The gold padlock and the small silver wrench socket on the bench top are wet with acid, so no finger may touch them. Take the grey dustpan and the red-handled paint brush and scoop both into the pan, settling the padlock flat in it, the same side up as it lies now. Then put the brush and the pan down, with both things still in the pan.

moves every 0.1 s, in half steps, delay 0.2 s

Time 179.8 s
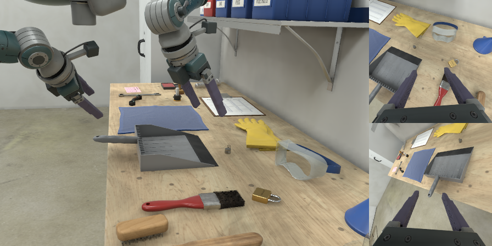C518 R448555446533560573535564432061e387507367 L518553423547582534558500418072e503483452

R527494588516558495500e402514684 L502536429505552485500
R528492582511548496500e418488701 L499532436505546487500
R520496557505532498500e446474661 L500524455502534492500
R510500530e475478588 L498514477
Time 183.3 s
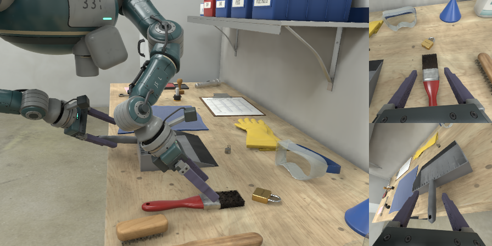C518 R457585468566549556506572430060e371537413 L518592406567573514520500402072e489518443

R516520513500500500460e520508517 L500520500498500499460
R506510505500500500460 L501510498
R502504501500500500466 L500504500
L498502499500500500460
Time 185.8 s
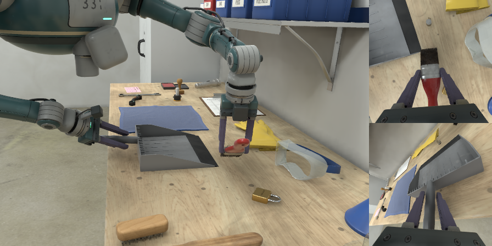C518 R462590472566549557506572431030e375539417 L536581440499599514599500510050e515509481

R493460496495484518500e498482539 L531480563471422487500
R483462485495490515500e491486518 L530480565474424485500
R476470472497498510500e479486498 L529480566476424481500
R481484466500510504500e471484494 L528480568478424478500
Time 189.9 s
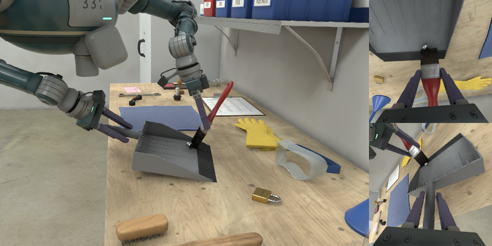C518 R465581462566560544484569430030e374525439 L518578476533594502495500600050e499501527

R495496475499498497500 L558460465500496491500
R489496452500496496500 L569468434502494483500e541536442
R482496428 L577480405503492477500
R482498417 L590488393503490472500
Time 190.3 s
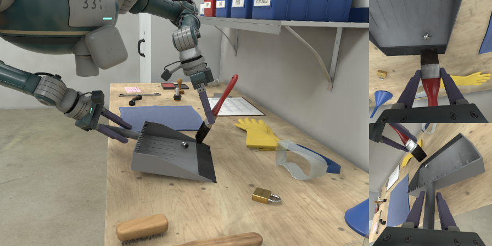C518 R464581458566560545485569430030e372526436 L526572470536593503493500600050e503503523

R481498410499498497500 L594494386501490471500
R481500410 L590496384502490470500
R481500410501494498500e488522431 L584496379502490470500e518532363
R480500411501492498500e492520427 L576496377504490471500e506520355
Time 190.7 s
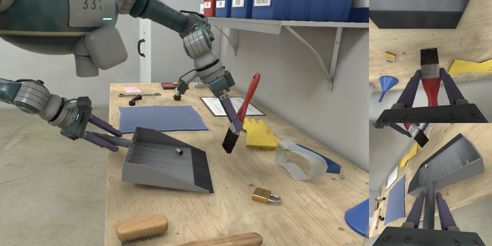C518 R460581444566559546487570430030e369530427 L541570452550586507487499599050e510512506

R482498417499488497500e493518420 L566494379504492471500e492510357
R481498423498488499500e495512417 L559496384505492473500e476504358
R483498431498486499500 L550502397503494477500e465498370
R484498438499486497500 L544512417503496481500
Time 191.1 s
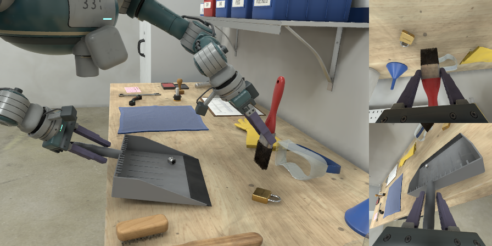C518 R456581426562560551492570429030e366535409 L556569427566574514479499598050e510516472

R489498456499490497500 L532514445501498485500
L516510472
R500500496501498498500
hold
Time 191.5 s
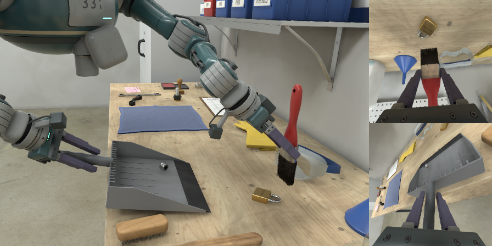C518 R454581416558560555497569428030e366535399 L562571414572567517477500597050e503516455

hold
hold
hold
hold
hold
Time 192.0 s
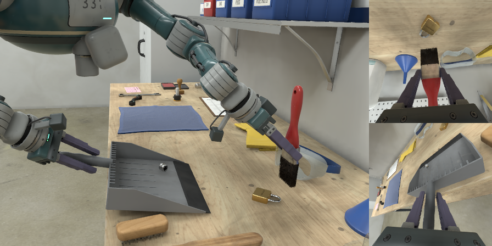C518 R454581417558560556497569428030e367535398 L562571414572567517477500597050e503516455

hold
L500522500
L499544497500502500500
L486550493500504500500
L471538487500506500500
L454520477500514500500
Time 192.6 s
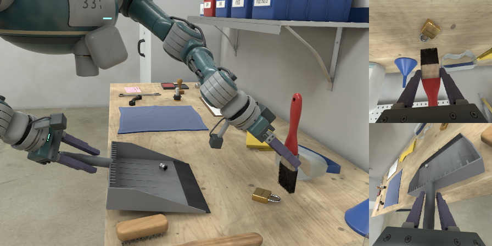C518 R454581417558560556497569428030e367535398 L562577414572567516478500598050e500518453

L443508467500524500500
L443502467500538500500
L449500472500548500500e531508558
R501498503 L457500478500556500500
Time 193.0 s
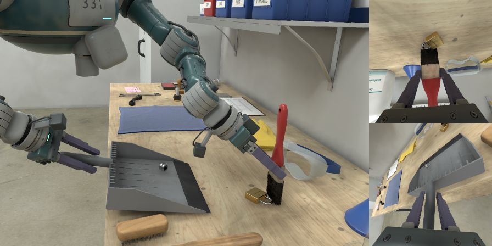C518 R454581417558560556497569428030e367535398 L552580408574567505493500600050e500522457

L463500484502560501500
L465500489501562503500
L465500494501564503500
L466500496499562502500
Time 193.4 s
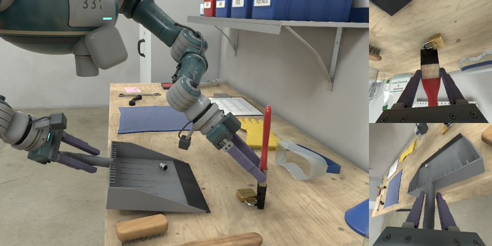C518 R454581417558560556497569428030e367535399 L544580405571567477531500595050e507522471

L464500500500562500500e523474570
L465500503500562500500e520470566
L467500508500562500500e518466563
L467500512500562500500
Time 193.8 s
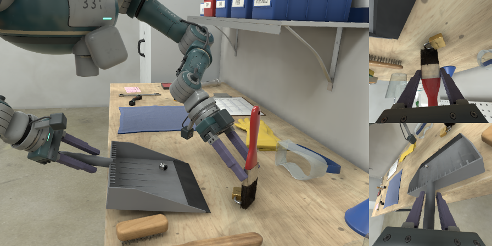C518 R454581417558560556497569428030e367535399 L537580405555567450567500574050e511517485

L468500515500562500500
L472500515501556503500
L479496514501544503500
L494476508502516501500
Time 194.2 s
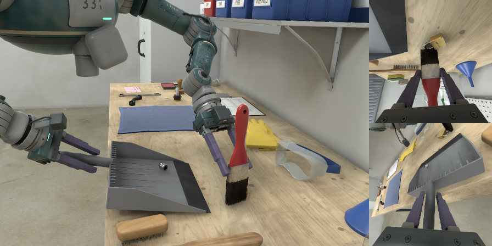C518 R454581417558560556497569428030e367535399 L531580408532567433591500542050e513511495

L508460502502486501500
L521458504504454502500e505492491
L528470512505434503500e502508474
L529482519505422503500e499522457
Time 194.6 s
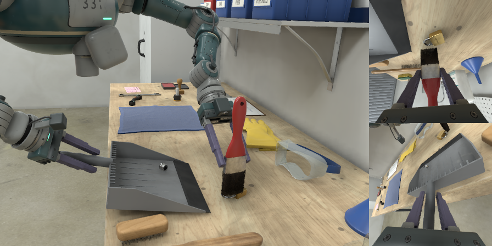C518 R454581417558560556497569428030e367535399 L532575409533568435589500545050e515506497

L529492523504418504500e497528445
L528496525504418504500e493528434
L528496525504418506500e491524428
L528496525504418506500e487520424
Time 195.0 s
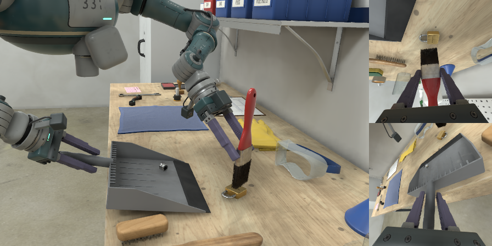C518 R454581417558560556497569428030e367536399 L537572412556571458560500580050e514510490

R499498497 L525496526504420506500e484518425
R493500492502492496500 L520496526502420505500e480514425
R488504485503484495500 L516498526501422507500e477510430
R489502472501482494500 L512498520500434504500e479504440
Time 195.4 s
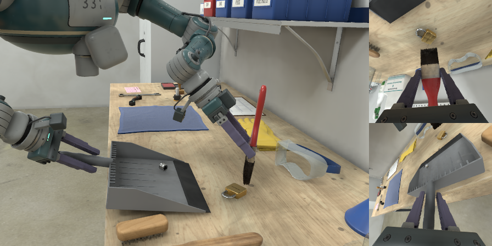C518 R453581417557560557499570428030e366535398 L542572418566575497504500600050e511514473

R496500464500488496500 L510498516500450504500
R498498472 L504498509499472502500
L503498504
R501498498
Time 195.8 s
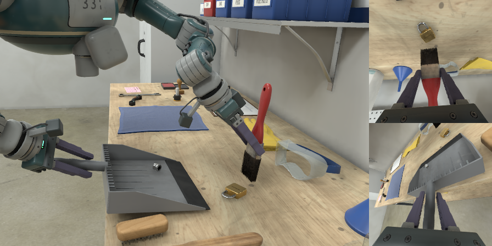C518 R452582411553558562507570429030e368536391 L544571421560577520468500595050e508515464

hold
hold
R496498500501498498500 L504520509503488495500
R488498496 L505540516504476488500
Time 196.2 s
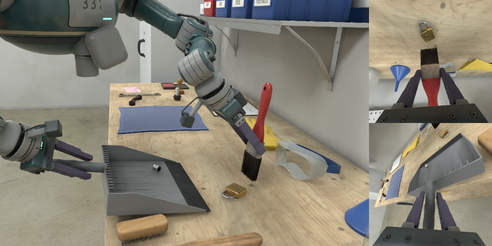C518 R452582411553558562506570429030e368536390 L544571421560577520468500595050e508515464

R483498494 L500546513503478490500
R479498492 L494534504
R483498494 L487516495
R487498495 L473508486500502500500
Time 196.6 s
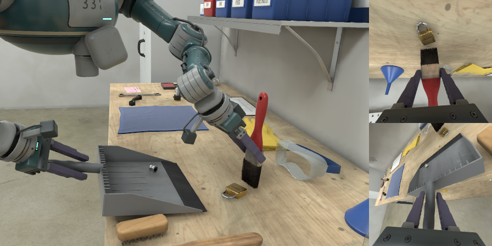C518 R449582410552558562507570429030e366534390 L544578423561574529457500590050e503519459

R493498496 L460500477500506500500
L449500472500510500500
L445500472499516506500
L446502475496518512500
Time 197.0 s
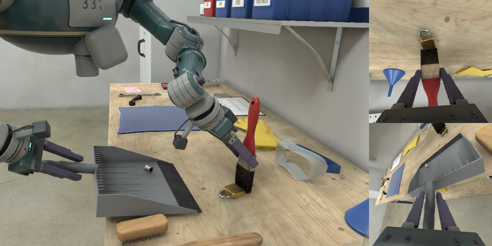C518 R447582409552559562507570429030e365533390 L537579420562573527460500592050e501520457

R502498501501500498500 L446502477494514521500e507498508
L444504478490506529500e506496505
L443504480488500532500e504496504
L443504480488500532500
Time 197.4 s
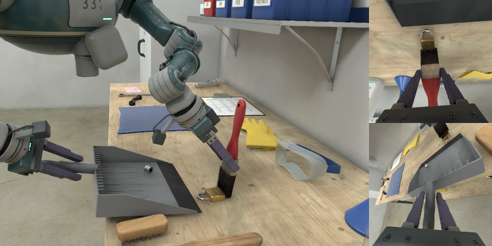C518 R447582409552559562506570429030e365533390 L527580415555581518469500595050e501521458

L443500480491500531500
L445498481491500531500
L445494481491500531500
L446494484489500530500
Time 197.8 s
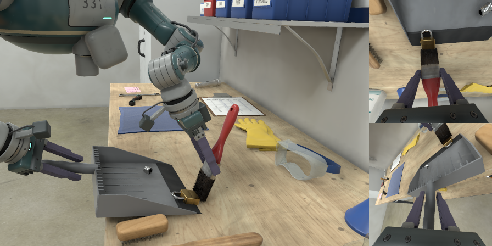C518 R447582409552559562506570429030e365533390 L517580412539591513468500595050e502521459

L446498482490500529500
L455500486491498527500
L491490500494496521500
L532478521494488517500
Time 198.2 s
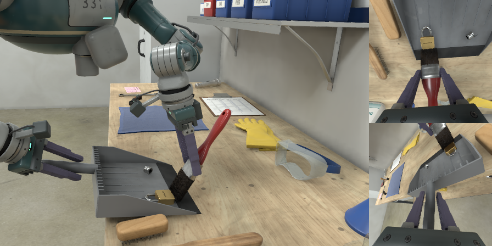C518 R447582409552559562506570429030e365533390 L505580408518598506468500595050e501522460

L558490545487468525500
L562514563480450539500
R500498500500500496500 L562534572472438546500
R504500502 L563538570467436544500e509514610
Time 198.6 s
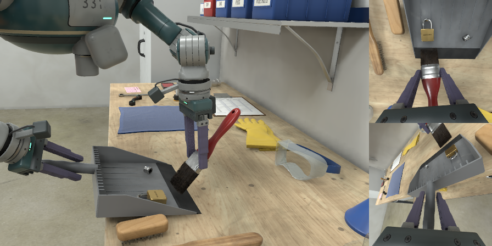C518 R447582409552559562506570429030e365533390 L513578415500600499452500588050e506522470

R517504511502502492500 L563538566462436539500
R534508522503506490500 L566538565458436535500
R548512529502508487500 L570540565455436531500
R552514531502508487500 L573542564453436526500
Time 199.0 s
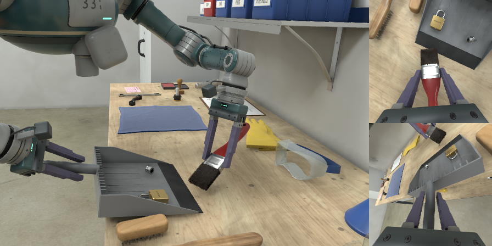C518 R450583411554557562507570429030e367534391 L525586428478593470420500560050e506525490

R549514527501508489500 L568536557455444518500
R540510523503506490500 L555528546463454511500
R525504513 L533518528477472506500
R511500505 L513508509
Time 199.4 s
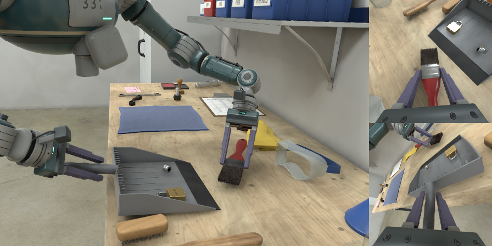C518 R459586416560553560507571430030e372539396 L538593439483576437403500525050e501528500

hold
hold
hold
hold
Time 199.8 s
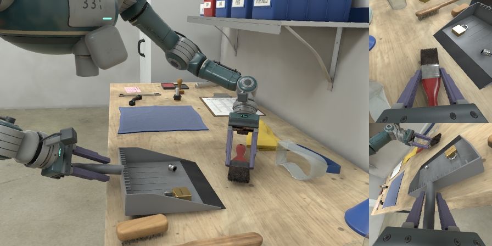C518 R460586417561553560507571430030e373540397 L540594441486573433402500520050e500529499

hold
R501496498
hold
R501498498
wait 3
R498510499500502491500 L502518501
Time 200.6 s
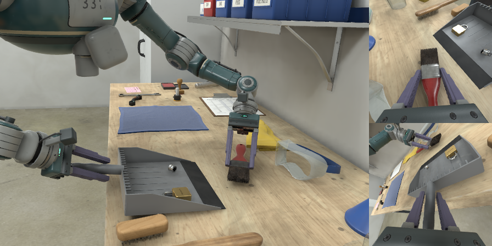C518 R460586417561553560507571430030e373539397 L540594440486573433402500521050e500529499

R496520498502502487500 L502534501
R496520498 L500532500
hold
R501500498496500498500
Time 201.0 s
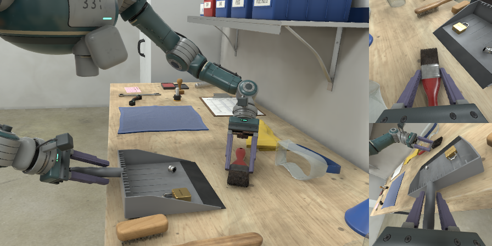C518 R459589417564548560511572431030e372540398 L540598440486573433402500521050e501530495

L500502500
hold
R498502499499500502521 L500502500502498501521
hold
hold
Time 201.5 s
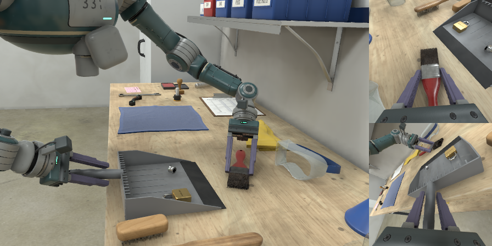C518 R460589417564548560511571431030e373540398 L540598440486573433402500521050e501530495

R500500500
L501502498501500498500
L504502497
R495490493 L503490499
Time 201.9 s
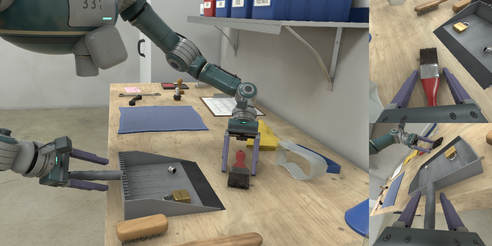C518 R459589417563549560510571431051e372539398 L539598441486573433402499520070e501530496

R482476482 L501468498
R466460469e468478488 L501440498
R454448459e457466483 L498416499
R451444455e456462480 L498412499
